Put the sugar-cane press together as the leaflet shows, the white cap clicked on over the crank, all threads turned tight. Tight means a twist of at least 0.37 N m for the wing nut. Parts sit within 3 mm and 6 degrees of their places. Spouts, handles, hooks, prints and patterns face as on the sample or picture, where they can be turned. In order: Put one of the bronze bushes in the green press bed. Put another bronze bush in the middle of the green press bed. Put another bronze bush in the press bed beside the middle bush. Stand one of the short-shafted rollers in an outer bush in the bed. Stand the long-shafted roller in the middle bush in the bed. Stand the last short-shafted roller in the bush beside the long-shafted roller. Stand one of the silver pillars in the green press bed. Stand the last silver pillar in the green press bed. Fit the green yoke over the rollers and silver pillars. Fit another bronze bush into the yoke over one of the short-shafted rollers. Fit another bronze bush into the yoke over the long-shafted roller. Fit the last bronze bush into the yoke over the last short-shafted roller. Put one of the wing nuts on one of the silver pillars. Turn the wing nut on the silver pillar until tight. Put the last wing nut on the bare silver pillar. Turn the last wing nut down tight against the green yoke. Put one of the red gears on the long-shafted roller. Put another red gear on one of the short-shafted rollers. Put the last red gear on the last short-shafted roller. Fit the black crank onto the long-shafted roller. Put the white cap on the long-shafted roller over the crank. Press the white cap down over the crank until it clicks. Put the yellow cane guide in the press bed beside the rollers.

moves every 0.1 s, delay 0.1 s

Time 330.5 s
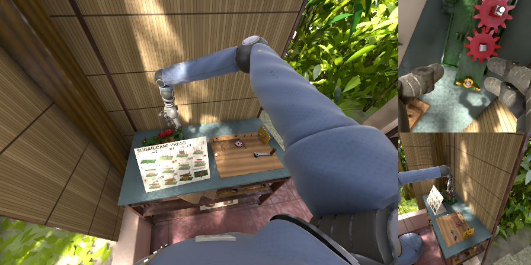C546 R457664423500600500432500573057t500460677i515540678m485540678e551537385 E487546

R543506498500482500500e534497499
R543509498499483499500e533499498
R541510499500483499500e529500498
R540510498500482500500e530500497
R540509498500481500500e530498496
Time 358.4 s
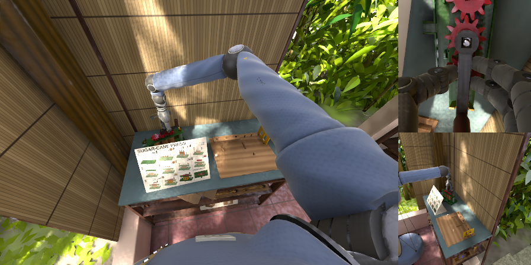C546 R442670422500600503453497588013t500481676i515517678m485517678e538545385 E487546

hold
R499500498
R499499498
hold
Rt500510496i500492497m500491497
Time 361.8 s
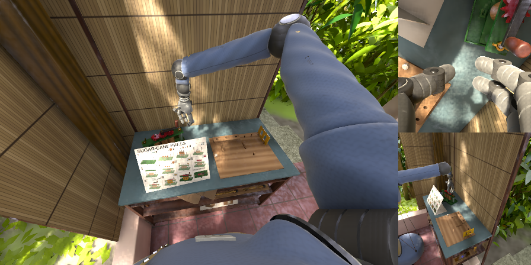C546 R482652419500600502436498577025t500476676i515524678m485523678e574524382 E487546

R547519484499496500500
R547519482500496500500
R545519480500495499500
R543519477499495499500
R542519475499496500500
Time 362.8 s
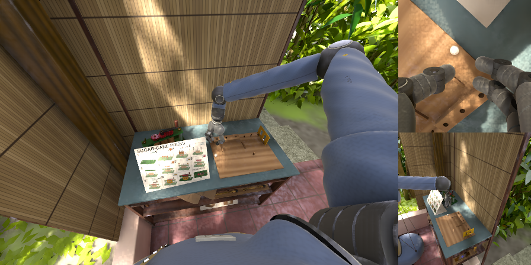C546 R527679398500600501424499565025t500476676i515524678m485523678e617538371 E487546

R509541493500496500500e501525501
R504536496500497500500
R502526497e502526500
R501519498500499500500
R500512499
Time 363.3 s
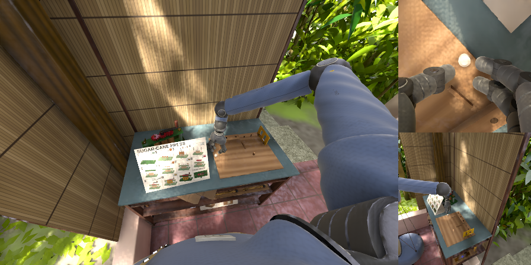C546 R532699395500600499420500560025t500476676i515524678m485523678e619553371 E487546

R498507499501499500500
R499504498
R499502499
hold
R499499499
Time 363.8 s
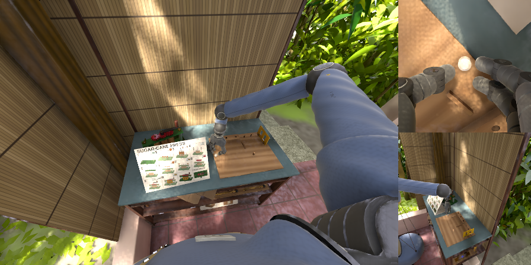C546 R531703395500600500419500559025t500476676i515524678m485523678e618555371 E487546

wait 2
R500502499
R501505499
R501510498
R501513498
R500513498
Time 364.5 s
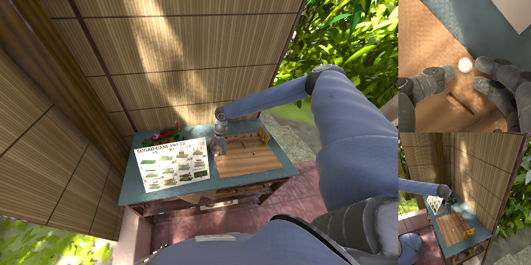C546 R532706395500600500419500559025t500476676i515524678m485523678e618558371 E487546

R500511499e497508501
R500507499e498503501
R499504498
R499501498m500501500
hold
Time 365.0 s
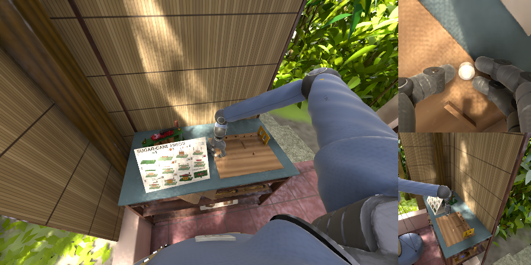C546 R532711395500600500419500559025t500476676i515524678m485523678e616559372 E487546

Rt500504500i500495500m500495500
R499501499m500496500
Ri500495500m500495500
Rt500504500i500499500m500495500
hold
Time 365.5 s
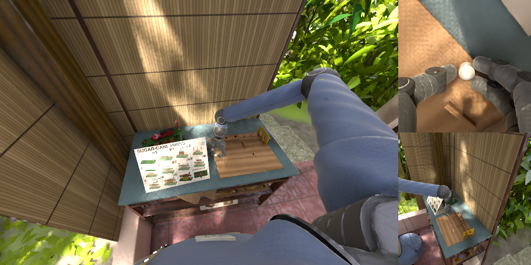C546 R532711395500600500419500559020t500478676i515520678m485519678e616559372 E487546

Rt500504500m500495500
Rt500504500m500495500
Rt500505500m500495500
Rt500502499i500497499m500499499
Rt500504498i500495498m500498498
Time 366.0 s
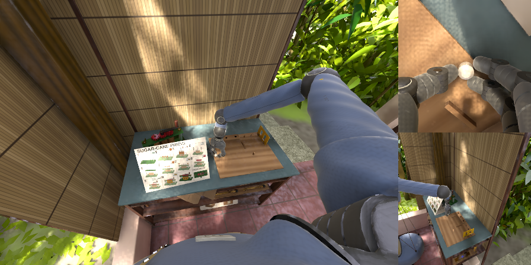C546 R532711395500600500419500559015t500480677i515521678m485514678e616559372 E487546

Rt500505498i500495498m500497498
hold
Ri500495499
hold
hold
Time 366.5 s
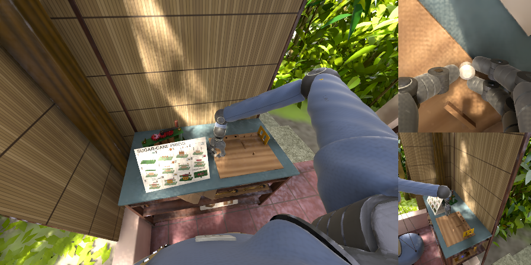C546 R532711395500600500419500559013t500482676i515520678m485514677e616559372 E487546

R500497498
R500492498
R499484499
R499476499m500495499
R499467498
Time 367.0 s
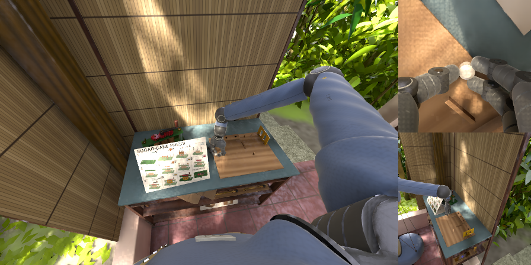C546 R532706395500600500419500559012t500482676i515518678m485514677e617558371 E487546

R498460498
R495453501e506471497
R492450504e500469499
R485450508e493472502
R477454511500500500500e486477505
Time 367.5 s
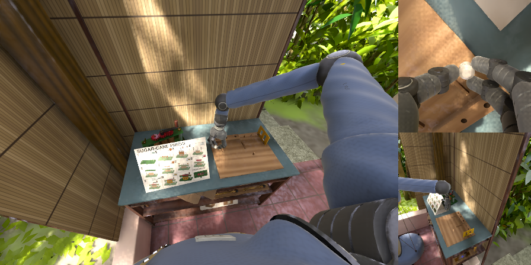C546 R530683396499600500419499559012t500481676i515518678m485514678e621545370 E487546

R468462517t500505498
R462470520
R457475522
R456478521e458491515
R454480519e457492514
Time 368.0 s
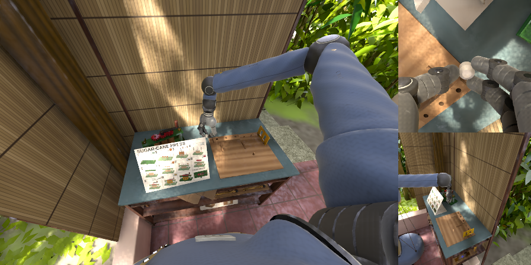C546 R511666407499600500419499559012t500482676i515518678m485514678e607535375 E487546

R453480517e458492512
R453480514e457494511
R452480511e459494509
R451479509501500501500e457495508
R451480506e457493506
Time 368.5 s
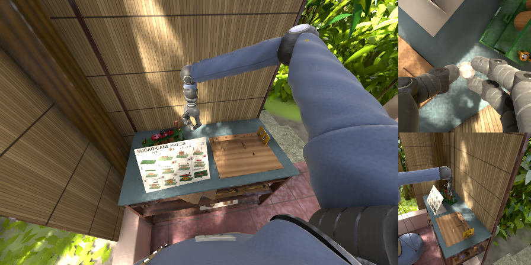C546 R486656415499600500419499559012t500482676i515518678m485514678e584530381 E487546

R450480504
R450481501501501500500
R449484500
R449489500e453500501
R451500501e453504500
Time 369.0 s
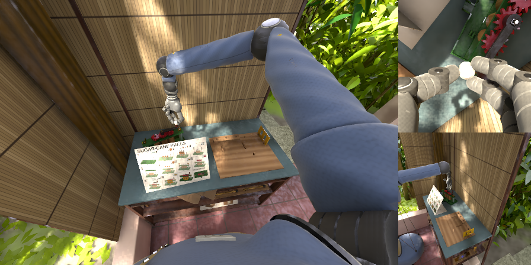C546 R459647418499600501420499560012t500482676i515518678m485514678e560526384 E487546

R454510502
R462518502501500501500
R472520503
R482518502
R488513501
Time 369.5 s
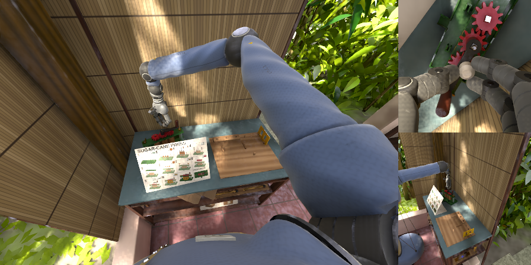C546 R439655420499600501420499560012t500482676i515518678m485514678e537533383 E487546

R492508500
R494505499
R496503499500500500500
R497502500
R498501500
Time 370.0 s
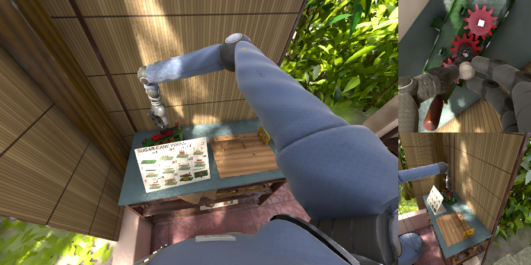C546 R436659420499600501420498560012t500482676i515518678m485514678e534536383 E487546

R498500499
R499499498
hold
hold
hold
R498500496501500500500
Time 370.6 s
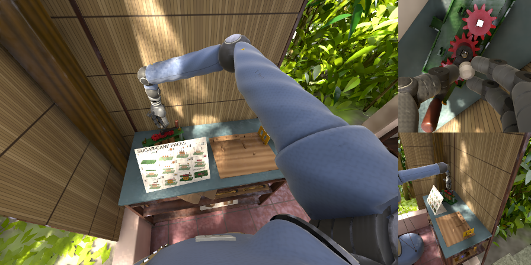C546 R435659420499600501420498560012t500482676i515518678m485514678e533536383 E487546

R496502493
R496503491502500499500e493501499
R496503490502500499500
R496504492
R498505496
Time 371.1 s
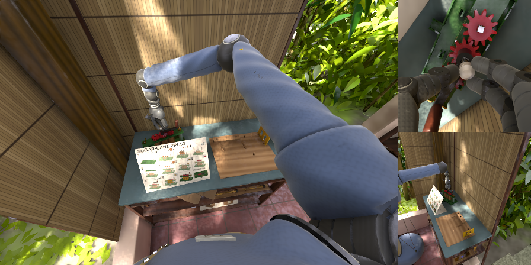C546 R434661417499600503420497560012t500482676i515518678m485514678e532536383 E487546

R500505499
R500505499
R499505499
R499504498
R499503498
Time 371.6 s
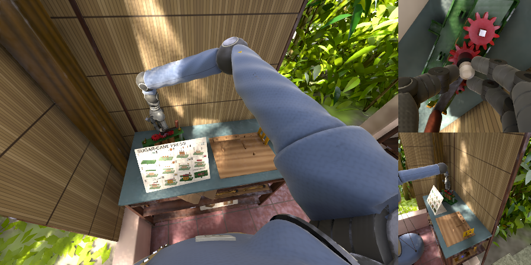C546 R434664417499600503420497560012t500482676i515518678m485514678e531539383 E487546

R499503498
hold
hold
hold
hold
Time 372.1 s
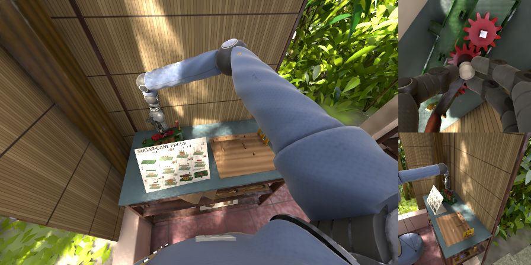C546 R434666417499600503420497560012t500482676i515518678m485514678e531540383 E487546

hold
Rt500502500i500498500m500497499
Rt500501500i500499500m500499500
R499498499t500499500i500502500m500502500
Rt500498500i500503500m500503500
hold
Ri500501500
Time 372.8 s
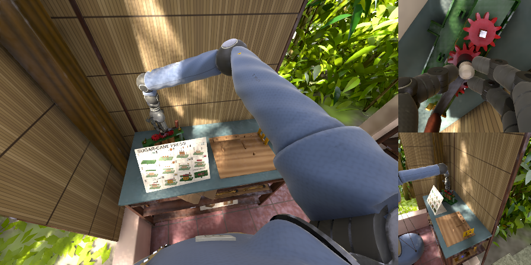C546 R434666417499600503420497560015t500480676i515520678m485515678e531540383 E487546

R500498498499500500500i500499500
R500496499497500500500m500503500
R499493499497500500500m500503500
R499490498
R499490498t500505500i500495500m500495500
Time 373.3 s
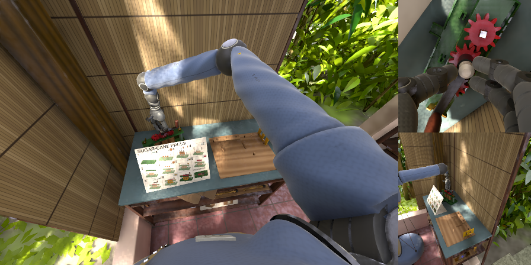C546 R434664417499600500420499560018t500479676i515520678m485519678e531540383 E487546

R500493499500500499500m500495500
R500496499t500505500i500495500m500495500
Rt500505500i500495500m500495500
R499500498t500505500i500495500m500495500
R499502498t500505500i500495500m500495500
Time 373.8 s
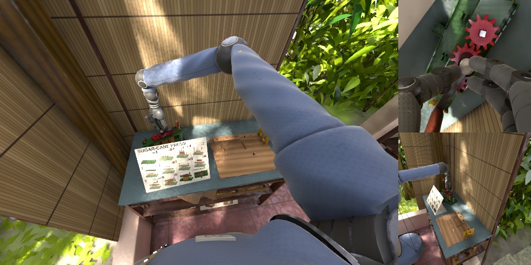C546 R434662417500600500420500560006t500485676i515514678m485514678e531538383 E487546

R499504498t500505500i500495500m500495500
R499505499t500503499i500497499m500497499
R500508498t500504498i500496498m500496498e496506500
R500510498t500506497i500495498m500495498e496508500
R501512498e496510500
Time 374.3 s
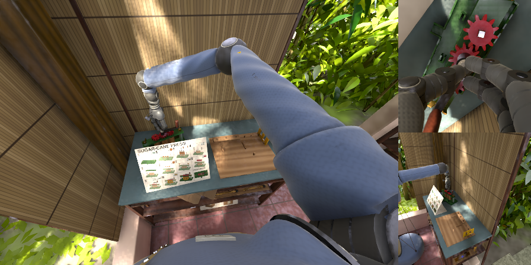C546 R433663417499600500420499560000t500490676i515509678m485509678e531539383 E487546

R501514497t500507498i500494499m500494499e496511500
R501516497t500508497e496511500
R501518497e495512500
R502519497t500510496i500493498m500493498
R502519497
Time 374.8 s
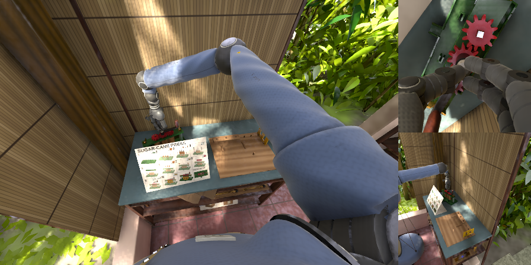C545 R433663418499600501420498560000t500490676i515509677m485508677e530539384 E487546

Rt500511495i500492497m500492497
hold
Rt500513495i500491497m500491497
hold
Rt500514494i500489497m500490497
R502517497t500515494m500489497
R502515497t500516493i500488496m500488496
R502511496t500515494i500489497m500489497
R503505496t500512495i500491497m500491497
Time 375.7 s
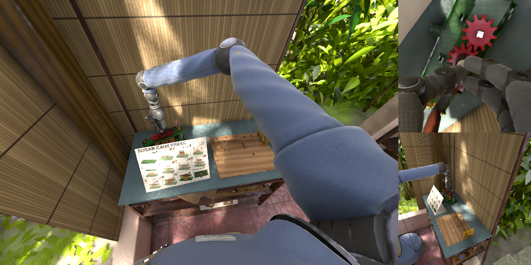C545 R433663419499600501420499560000t500490676i515508677m485508677e530539384 E487546

R502502496t500510496i500493498m500493498
R501500497t500501498i500501499m500501499
R501499497t500491500i500510500m500510500
Rt500486501i500513501m500513501
R500500497t500487502i500512501m500512501
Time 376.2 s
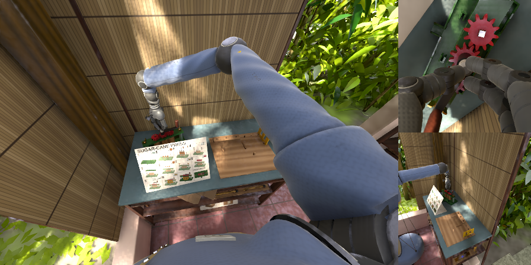C546 R434663417500600500420500560010t500483676i515516677m485515677e531538383 E487546

Ri500506501
R499502498t500498500i500502500
R499505499
R500507499
R500505499
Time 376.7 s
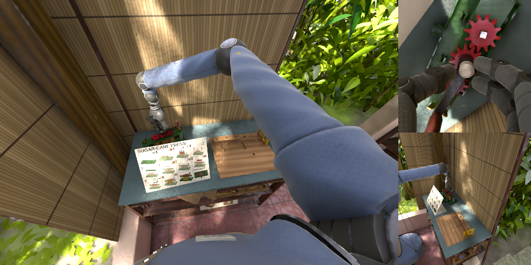C546 R434665417500600500420500560022t500477677i515521678m485521678e531539383 E487546

R499502498
R499500498
Rt500504500i500496500m500496500
Rt500505500i500495500
Rt500505500m500496500
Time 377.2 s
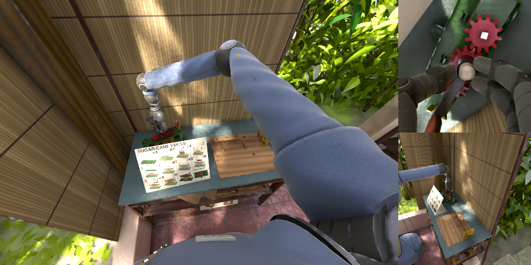C546 R434666417500600500420500560018t500479677i515520678m485520678e530540383 E487546

Rt500505500i500495500m500495500
Rt500499500i500499500
Rt500502499i500498499m500499499
Rt500505498i500497499m500498499
Rm500499499
Ri500497499m500498499
Rm500497499
R499498499
R499497499
hold
R499496498t500505498i500496498
hold
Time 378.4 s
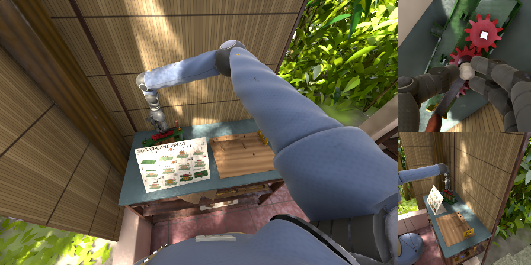C546 R434666417500600500420500560013t500482677i515517678m485517678e530540383 E487546

hold
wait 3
R498497498t500504499i500497499
Rt500501500i500499500m500499500
Rt500499500i500501500m500501500
Rt500498500i500503500m500502500
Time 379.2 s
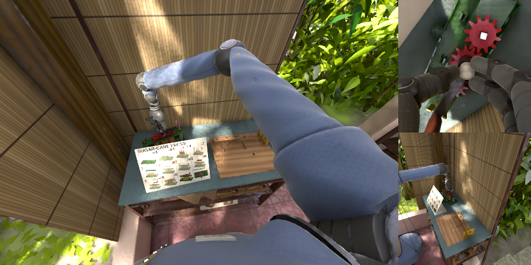C546 R433665416500600500420500560012t500482677i515517678m485517678e530540383 E487546

Rt500497500i500504500m500504500
Rt500496500i500505500m500505500
Rt500496500
hold
hold
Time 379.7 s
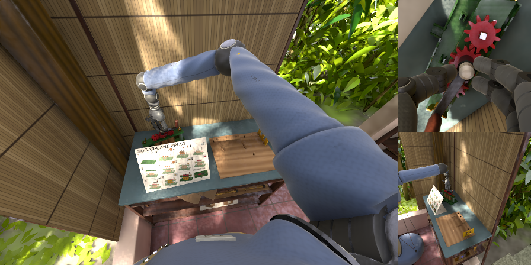C546 R433665416500600500420500560023t500477677i515522678m485522678e530540383 E487546

R499498498
R499497498
hold
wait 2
R499495499
R500489499t500496500i500504500m500504500
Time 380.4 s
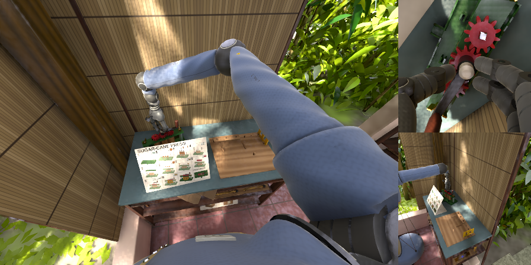C546 R433664416500600500420500560024t500476677i515522678m485523678e530540383 E487546

R505481499500501500500t500488500i500513500m500512500e504490500
R511475500500502500500t500480500i500520500m500520500e509485500
R521468501500503499500t500475500i500525500m500525500e517480500
R529464501500504498500t500474500i500527500m500527500e521470498
R537465503500504498500t500473500i500527500m500527500e526465497
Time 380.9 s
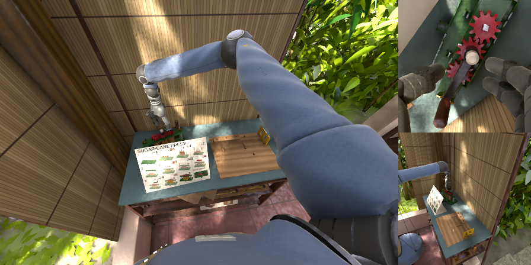C546 R439654417500600500422500562062t500457677i515541678m485541678e536532383 E487546

R544471504500505498500t500476500i500527500m500527500e532471497
R550481504500506498500t500473499i500522500m500527499e539484499
R552491504500505498500i500520499m500517499e541495500
R554501506500505498500t500488499m500511499e540500500
R553508505500505497500t500495500e538503499
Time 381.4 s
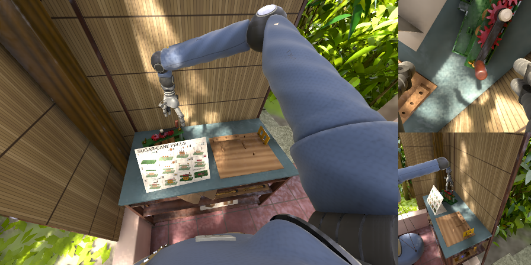C546 R463642420503600501428501569143t500416677i515580679m485582678e557518382 E487546

R552511504500504497500e536507499
R552512504501504498500i500501500e537508498
R553512505501505498500e537508497
R553512504500505498500e536509496
R552512504500504498500e535509495
